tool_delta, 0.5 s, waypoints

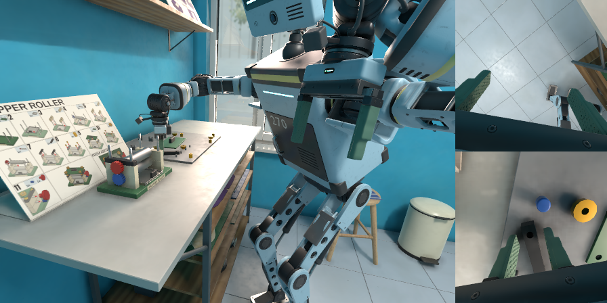R -274 342 994, -1 100 2, -26 -2 97, 36. L 157 103 371, -14 98 -15, -41 8 91, 110. Base. Camera 370, 1 32 95, 100 -4 0

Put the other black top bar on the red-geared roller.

R500499501500500500464 L500500500
